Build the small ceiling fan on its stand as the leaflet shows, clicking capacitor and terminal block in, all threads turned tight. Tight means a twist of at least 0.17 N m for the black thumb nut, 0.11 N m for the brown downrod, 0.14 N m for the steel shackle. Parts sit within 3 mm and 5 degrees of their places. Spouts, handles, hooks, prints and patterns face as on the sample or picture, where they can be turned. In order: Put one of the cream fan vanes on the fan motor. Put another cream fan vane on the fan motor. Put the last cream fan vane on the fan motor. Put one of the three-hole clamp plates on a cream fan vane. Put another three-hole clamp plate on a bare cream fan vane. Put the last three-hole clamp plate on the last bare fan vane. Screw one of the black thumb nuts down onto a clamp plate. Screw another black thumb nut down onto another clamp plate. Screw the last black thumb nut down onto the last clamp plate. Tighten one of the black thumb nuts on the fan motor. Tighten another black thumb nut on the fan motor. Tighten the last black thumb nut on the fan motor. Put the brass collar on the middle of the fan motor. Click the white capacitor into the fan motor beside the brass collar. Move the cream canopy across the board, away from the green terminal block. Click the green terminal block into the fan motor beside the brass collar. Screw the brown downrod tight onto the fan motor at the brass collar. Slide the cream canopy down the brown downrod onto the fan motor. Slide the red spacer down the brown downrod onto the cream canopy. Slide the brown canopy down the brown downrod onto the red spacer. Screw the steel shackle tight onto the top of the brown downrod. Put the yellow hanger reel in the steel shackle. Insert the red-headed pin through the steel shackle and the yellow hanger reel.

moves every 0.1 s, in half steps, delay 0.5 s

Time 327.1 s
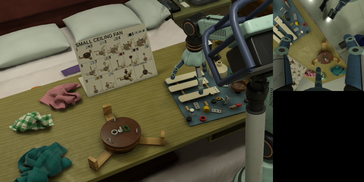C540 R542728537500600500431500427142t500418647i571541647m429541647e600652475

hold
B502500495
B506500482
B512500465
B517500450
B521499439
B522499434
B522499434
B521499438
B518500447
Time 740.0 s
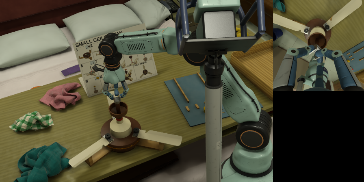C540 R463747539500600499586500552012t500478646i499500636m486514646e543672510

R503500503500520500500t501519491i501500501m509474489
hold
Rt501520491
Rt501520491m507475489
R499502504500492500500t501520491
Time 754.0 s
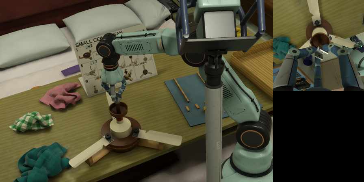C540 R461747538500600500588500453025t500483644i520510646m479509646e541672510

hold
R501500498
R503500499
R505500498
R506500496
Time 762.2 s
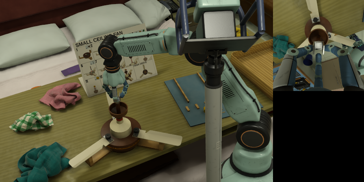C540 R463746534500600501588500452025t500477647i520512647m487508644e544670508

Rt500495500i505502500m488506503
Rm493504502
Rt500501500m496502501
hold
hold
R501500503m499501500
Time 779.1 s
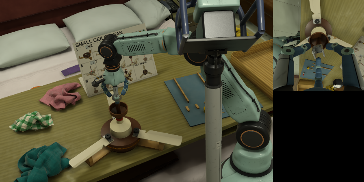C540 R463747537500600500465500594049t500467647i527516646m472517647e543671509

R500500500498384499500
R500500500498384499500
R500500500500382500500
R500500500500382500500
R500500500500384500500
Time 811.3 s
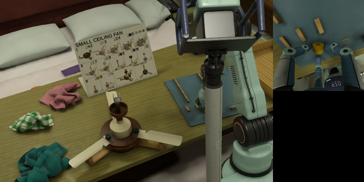C540 R567811575500600501581501441039t500473647i524514647m476514647e576671537

Rt500505499i495495498m503498499
hold
hold
hold
R498480499500498500500
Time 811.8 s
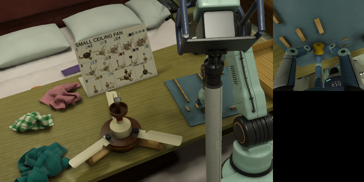C540 R567811575500600501581501441030t500475646i520513646m482510646e576671537

R493456497500494500500
R470440488500478500500
R444430479500460500500
R422424473498452499500
R411420469498452499500
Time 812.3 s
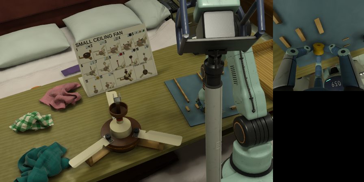C540 R567810575500600501581501441028t500476647i520513647m485509645e576670536

R407420469500452500500
R408420467499452502500i497494498
R404420466497450501500
R404422466498450499500
R403426467498452499500
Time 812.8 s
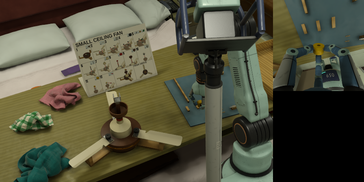C540 R553792570500600501595500468028t500476647i520513647m485509645e575661519

R399428466497452501500
R396430464499452502500
R396434463499452502500
R396440463497452501500
R393442461497452501500
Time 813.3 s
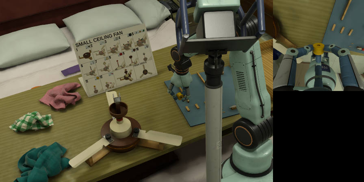C540 R528771561500600501599499513028t500476647i520513647m485509645e575657509

R392446463499452502500
R393448461499452502500
R396452463500452500500
R406458466500452500500
R419466472499452502500
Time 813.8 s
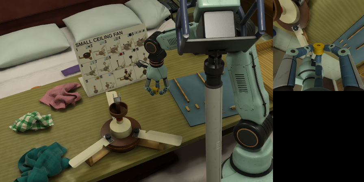C540 R501752550500600501583500556028t500476647i520513647m485509645e567659508

R436476476499454502500
R462494487499468502500
R483512495499482502500
R494514498500492500500
hold
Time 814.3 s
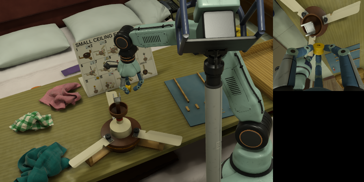C540 R473739540500600501550499587028t500476647i520513647m485509645e551666508

R498502499
R500502500499500502500
hold
hold
hold
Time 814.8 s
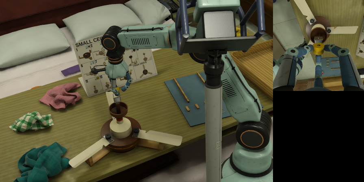C540 R466739537500600501530500595028t500476647i520513647m485509645e547668508

R497500501501498492500
R496502500502496486500
R492504499502496484500
R492504499504496484500
R496504500502498490500
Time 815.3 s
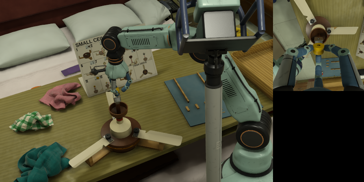C540 R466739537499600500530500595028t500476647i520513647m485509645e547668508

R498506499
R502506501
R500504500
hold
R498502499501500503500
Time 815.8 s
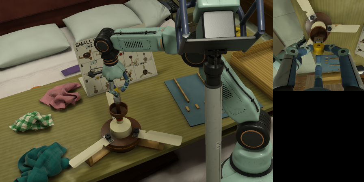C540 R465740537511599503527494596028t500476647i520513647m485509645e539673509

R502504501498500510500
R506504502496500516500
R506502502495500517500
R504504500498500516500
R503504499
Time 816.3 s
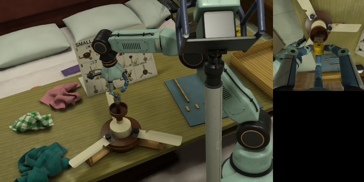C540 R465741537511599502527495596028t500476647i520513647m485509645e539673509

R502502501
hold
R500502500
hold
hold
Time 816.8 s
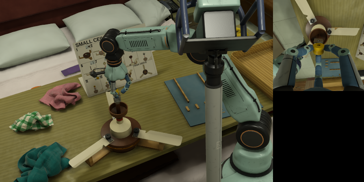C540 R465742538498600500527500596028t500476647i520513647m485509645e547668509

hold
R500506500
R500510500
R500514500
R499514502
R499514502
R500512500
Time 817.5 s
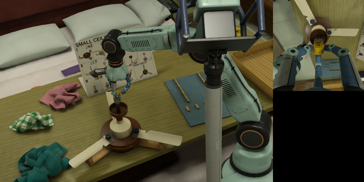C540 R465742538498600500527500596028t500476647i520513647m485509645e547668509

R500510500
R500508500
hold
hold
hold
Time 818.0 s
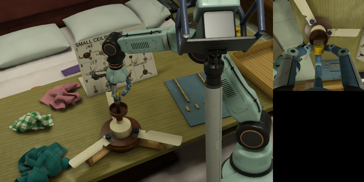C540 R465746538498600500527501596028t500476647i520513647m485509645e546669509

Ri497496499
Rt500501500i499499500
Rt500499500i501501500m499501500
Rt500497500i503501500m497502500
Rt500495499i505502499m495503500
Rt500495500i505502500m493504501
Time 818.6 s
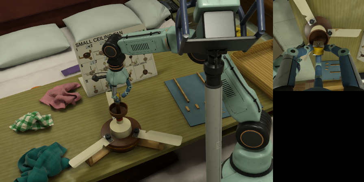C540 R465747538498600500527500596028t500476647i520513647m485509645e546669509

Rt500497500i503501500m493504501
Ri501500500m495503501
hold
Rt500501500
hold
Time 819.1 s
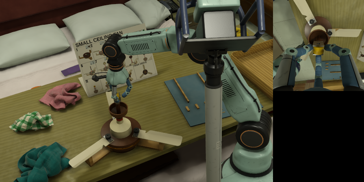C540 R465747538498600500527500596035t500472647i524514647m481511645e546669509

hold
R500490500
R500482500
R500478500
R500478500
R500486500
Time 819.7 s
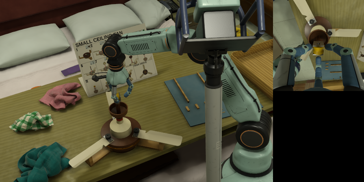C540 R465747538498600500527500596042t500471647i525515647m476514646e546669509

hold
hold
R502480501500498500500t500506500i496497500m503498501
R510466502500494500500
R539484511500482500500t500506499i496497500m504498500
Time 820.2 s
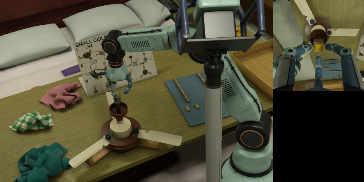C540 R465742538498600500527500596042t500471647i525515647m476514646e547668509

R573512523500468500500t500503500i496498500m504498500
R595534532500462500500t500506498i494497498m507496497
R603544533500460500500t500501500i498499500m502499500
R607550534501458498500
R607550534501460498500
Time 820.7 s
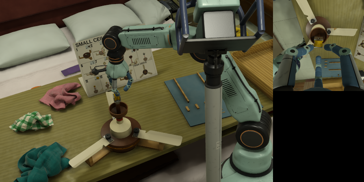C540 R469739539498600500520500598033t500477647i522512647m478513647e550666508

R607550534501460498500
R607550534501460498500
R608550533501460498500
R605550534501460498500
R607548534501460498500
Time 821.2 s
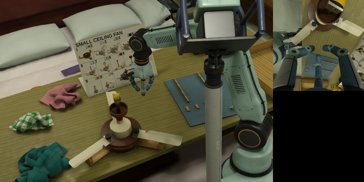C540 R496751548498600500483500599027t500479646i519511646m482511646e567659507

R607548534501460498500
R609550535501458498500
R607552534501458498500
R607552534503458499500
R607550534503460499500
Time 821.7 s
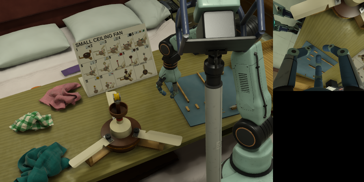C540 R525764557498600499448500586027t500479646i519511647m481511647e577656506

R607550534501460498500
R607552534501460498500
R607550534501460496500
R607550534501460496500
R609552535501458498500
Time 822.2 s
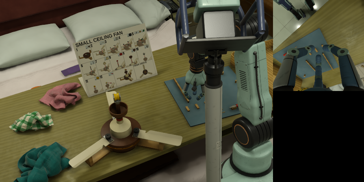C540 R555778567498600500420499560027t500479646i519511647m481511647e581657510

R607552534501458498500
R601550532501458498500
R591544530503460499500
R576536526501460498500
R562530523501460496500
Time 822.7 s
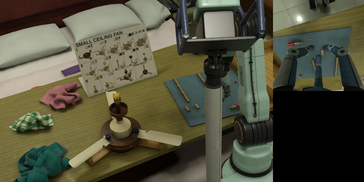C540 R584792576499600500403499526027t500479646i519511647m481511647e586662524

R543522515501460498500
R527514509501466498500
R515508506501478498500
R507504503501490498500
R502500501500496500500
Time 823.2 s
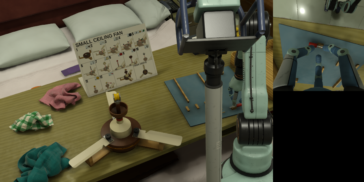C540 R607803584500600500401500488027t500479646i519511647m481511647e595669537

R500500500
hold
hold
hold
R500506500
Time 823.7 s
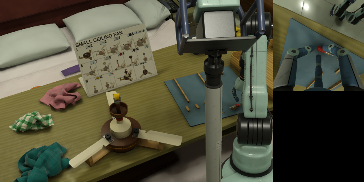C540 R611805585500600500405500470027t500479646i519511647m481511647e597671539

R499514502
R499520502
R500520500
R501516498
R500510500502500501500
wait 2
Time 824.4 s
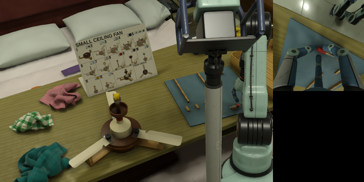C540 R611807586500600500405500470027t500479646i519511647m481511647e597672541

hold
Rt500505500i491495500m504497500
hold
Ri495497500m504497500
Rt500505500i496498500m505497500
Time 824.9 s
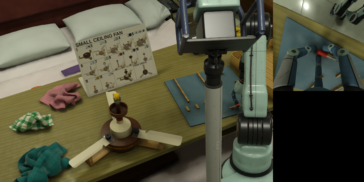C540 R611810586500600501405500470027t500479646i519511647m481511647e598674543

Rt500501500i497499499m502499499
Rt500503499i493496497m506497497
Rt500505496i488494493m510495494
Rt500508495i485492491m514493492
Rt500507496
hold
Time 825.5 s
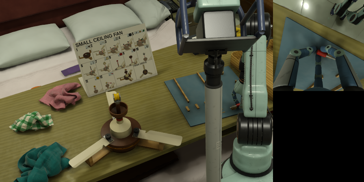C540 R611810586500600501405500470015t500485646i513507648m485508647e598674543

Rt500505498i486495493
hold
hold
R498480499m514496493
R493458497
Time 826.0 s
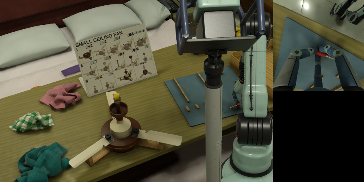C540 R611810586500600501405500470010t500488644i511504646m486506646e598674543

R464448488
R429448478500502500500
R404450470
R391450465497502501500
R388450463
R386450463499502502500
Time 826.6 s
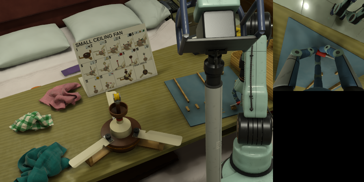C540 R609804585500600501405500470010t500488644i511504646m486506646e595669537

R386452463i486496492
R388452463499502502500
R386450463
R386450463499502502500
R384450462
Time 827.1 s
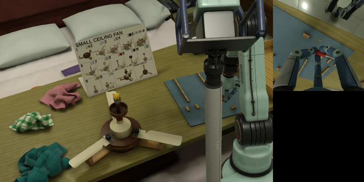C540 R582791576500600501404500471010t500488644i511504646m486506646e584660520

R383452464497502501500
R387452465
R385450464499502502500
R384452462
R384452462
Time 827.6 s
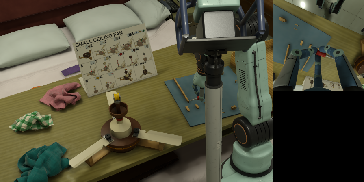C540 R552777565500600501404501473010t500488644i511504646m486506646e580656507

R386452463497502501500
R388452463
R391454465499502502500
R399460468i485496493
R416466473499502502500m515496493
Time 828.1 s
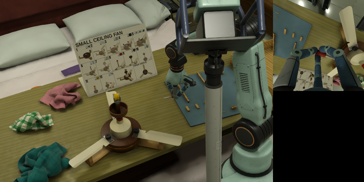C540 R522764555501600501403501475010t500488644i511504646m486506646e575656506

R434472478
R455480484i485496492
R471488491499502502500
R484494496
R492498499
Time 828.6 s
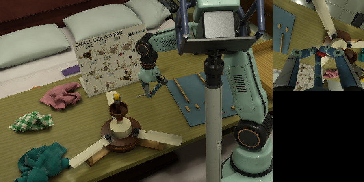C540 R493751545501600501403501476010t500489644i511504646m486506646e564660507

hold
Rm515496493
hold
hold
hold
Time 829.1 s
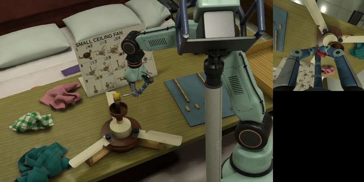C540 R484747542500600501403500478010t500489644i511505646m486506646e559662508

R495500496499504508500
R490502492496508516500t500504498
R491502494497508512500
R493500497
R490500498
R492500499
R494500500
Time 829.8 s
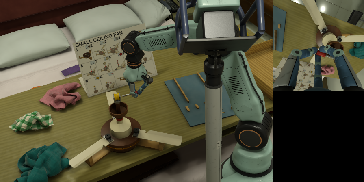C540 R483747541496600500402496480010t500489644i511505646m486506646e561661507

R494500498
Rm515497493
hold
hold
R496500500
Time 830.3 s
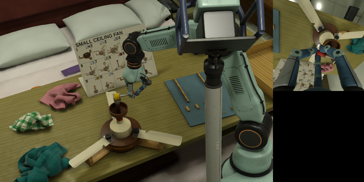C540 R481748540492600499402492482010t500489644i511505646m486506646e561661507

R492500499
R488500497i484496492
R486500497
R486500497
R486500497
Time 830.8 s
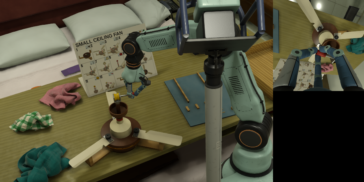C540 R480748540492600499402492482010t500489644i511505646m486506646e560661507

R486500497
R488500497
R488500497
R490500498m516496492
R490500498
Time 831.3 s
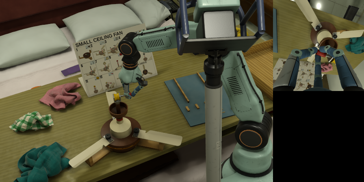C540 R476748539492600499402492482010t500489644i511505646m486506646e557663508

R492500499
R494500500t500503499m515496493
R494500498i484497492
hold
Rm516496492
